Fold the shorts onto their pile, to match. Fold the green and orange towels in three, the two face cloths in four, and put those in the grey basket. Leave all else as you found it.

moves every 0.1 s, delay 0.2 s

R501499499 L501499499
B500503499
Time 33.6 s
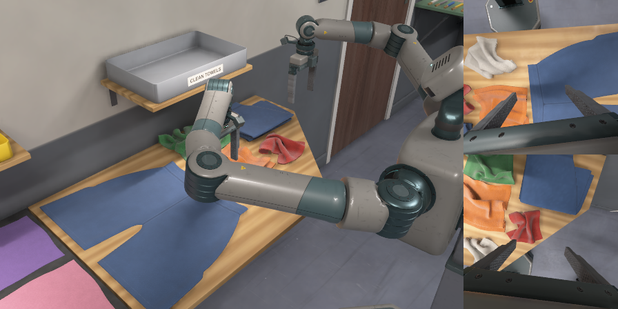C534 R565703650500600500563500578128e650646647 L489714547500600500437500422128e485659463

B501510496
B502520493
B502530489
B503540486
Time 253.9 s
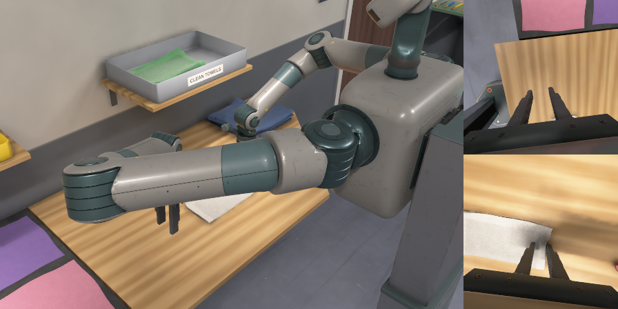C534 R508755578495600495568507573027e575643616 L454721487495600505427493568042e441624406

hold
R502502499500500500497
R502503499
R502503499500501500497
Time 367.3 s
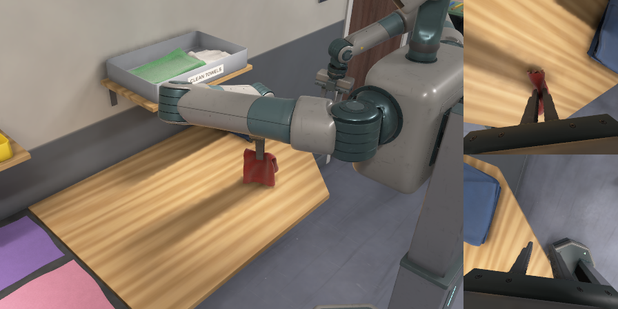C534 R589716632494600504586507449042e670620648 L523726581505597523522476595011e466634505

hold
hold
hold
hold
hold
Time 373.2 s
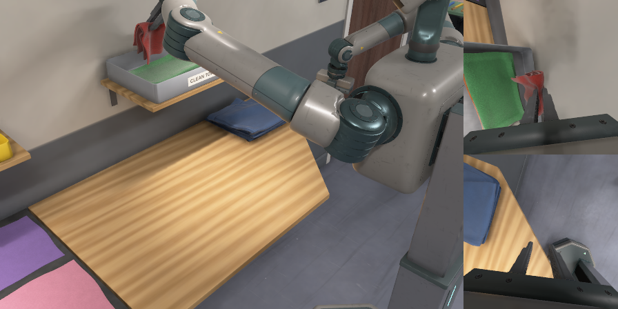C534 R589716632494600504585507449042e671620648 L432625626446568550450427546011e474591508

hold
L500499498500501500500
L498499499500503500500
L496499500500506501500
L494500501501509501500
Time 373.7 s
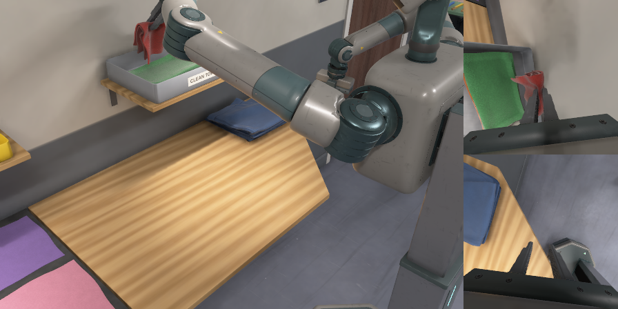C534 R589716632494600504586507449042e671620648 L432625626446568550450427546011e474591508

L493501502501512501500
L493502502501514501500
L495503501501515501500e492512492
L498504500501515501500e492511491
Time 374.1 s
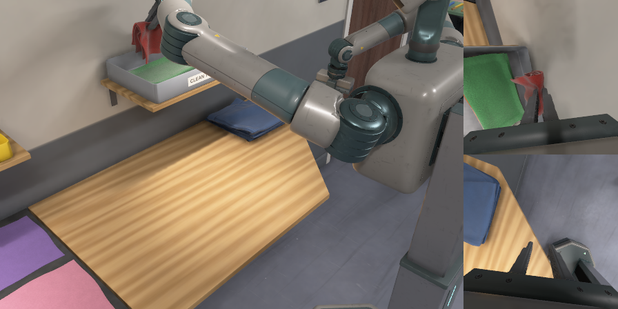C534 R589716632494600504586507449042e671620648 L430625627452568555456426551011e472593506

L501505497502513500500
L507508492501509500500
L512511487
L517512484500500500500
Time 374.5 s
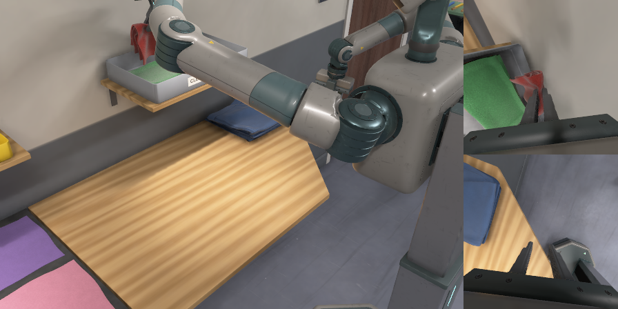C534 R588716632494600504586507449042e671620648 L429627628461567563465426557011e469596502

L519512483499496499500
L520512483498495499500
L519511483498494498500
L516510485498495499500
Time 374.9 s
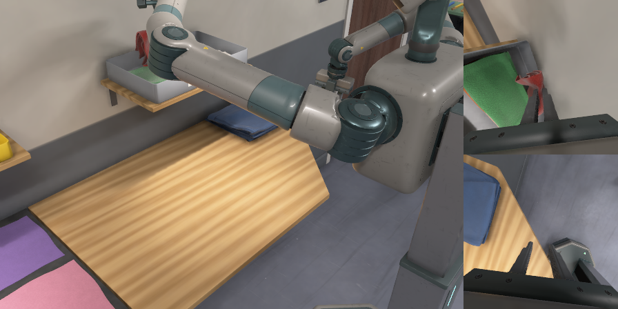C534 R588716632494600504586507449042e671620648 L434632623461567563465426557011e466598496

L512508488e500497497
L507504492499498499500
L504501495
hold
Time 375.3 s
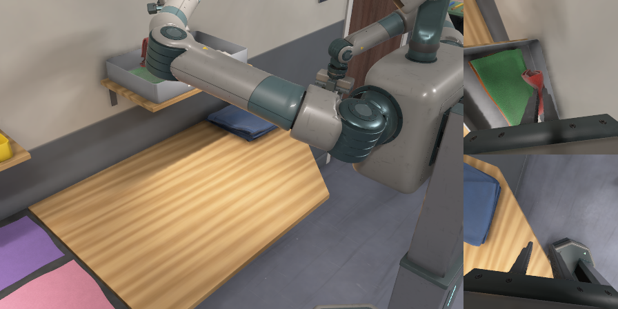C534 R589716632494600504585507449042e671620648 L439635619458569560461427557011e465597493

hold
L500499498
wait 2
L503502496499499500500
L507506493498497499500
L512511490496494497500
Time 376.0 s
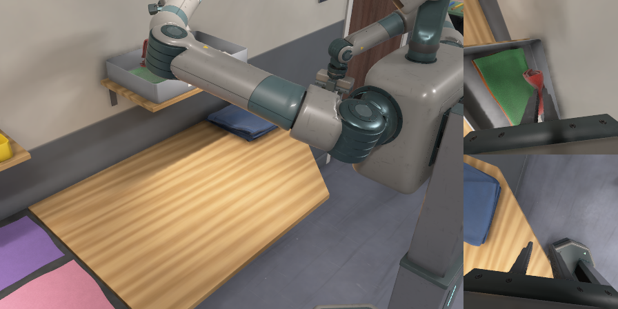C534 R589716632494600504586507449042e671620648 L440635618459569559460428557011e465596493

L514515487495492496500
L516519486493492494500
L515521486492492493500
L514523487491492491500
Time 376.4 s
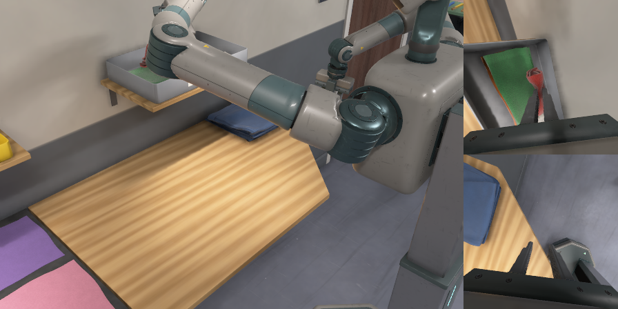C534 R589716632494600504586507449042e671620648 L442639616457572554455431557011e466596494

L512523488491493491500
L510523489490494490497
L508521491490495489500
L505518493491496490500
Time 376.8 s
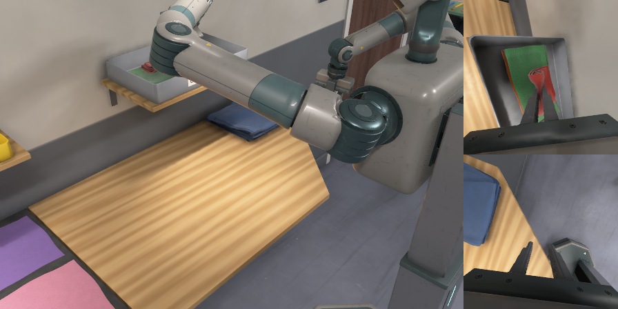C534 R589716632494600504585507449042e671620648 L447646612459581543444441559011e467596497

L503515496492497492500
L502510497494498494500
L501506497496499496500
hold
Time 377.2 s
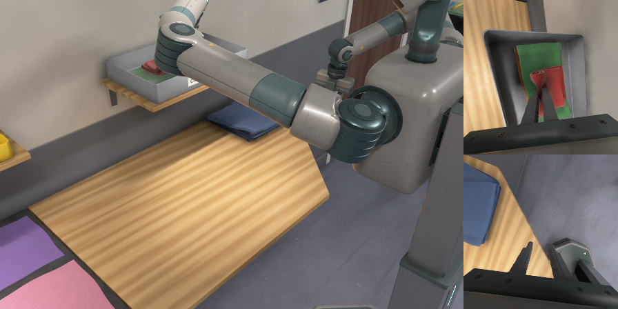C534 R589716632494600504586507449042e671620648 L449653610467589531436455561010e469599503

hold
L500500498
hold
hold
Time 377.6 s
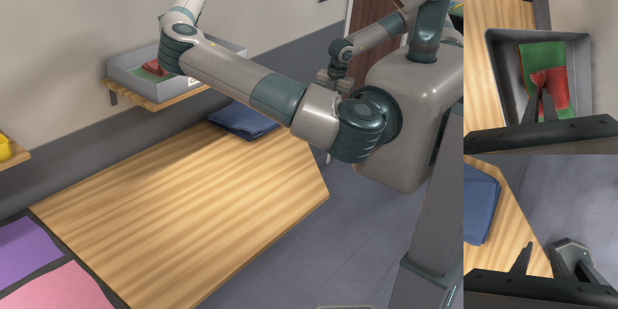C534 R589716632494600504586507449042e671620648 L449655609470591528434459562010e470599505

hold
hold
L500500498500500499500
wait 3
L501499498500500500516
L502497497500500500526
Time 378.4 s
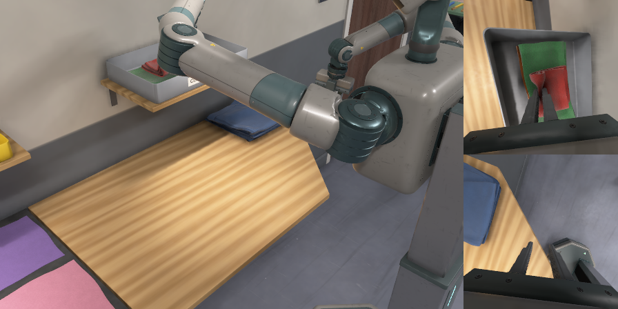C534 R589716632494600504586507449042e671620648 L449655610470591528433459562010e470600505

L503496495
L505494494500500500503e501495499
L508494491
L511492489
